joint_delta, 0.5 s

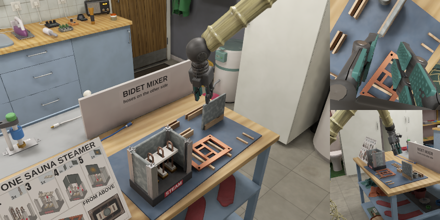R joints 138 16 27 105 121 61 133, 740 -194 213, 5 -32 -94, -99 -16 0, 33. Torso joints 521. Camera 221 668 788, 54 -64 -54, -77 -64 -2

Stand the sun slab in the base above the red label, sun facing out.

R490515423468510524572500
